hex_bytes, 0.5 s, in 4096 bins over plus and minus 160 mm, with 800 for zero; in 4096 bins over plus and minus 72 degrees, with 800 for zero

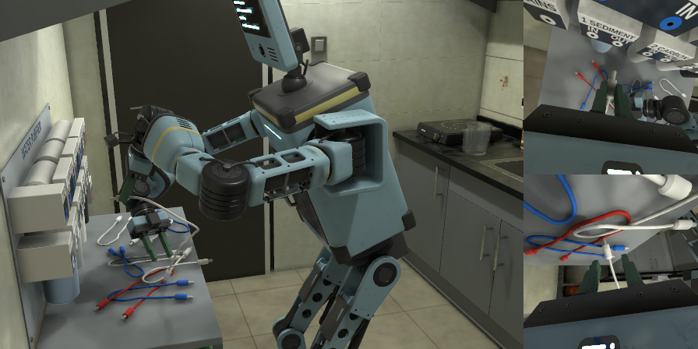R -292 682 1362, 43 68 -59, 75 10 66, 38. L -349 459 1246, -46 89 1, -25 -14 96, 14. Base. Camera 1532, 0 31 95, 100 1 0

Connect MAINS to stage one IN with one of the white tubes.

7C77AEAA67A187D766A6B800800800800800800FFF800800800
